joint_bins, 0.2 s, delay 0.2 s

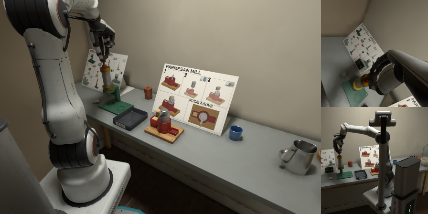R joints -19 1 90 -25 63 -4, 616 189 1147, -2 -1 -100, 99 15 -2, 30, tips 20 40 176, 34 91 178, 8 91 178, -14 61 80, -31 59 72. Torso joints 434. Base. Camera -266 -343 1388, 84 20 -51, 22 -98 -1

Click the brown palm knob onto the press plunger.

128 128 131 128 125 130 28 128 128 128 128 128 128 128 128 128 128 128 128 128 128 128 128 128 128 128
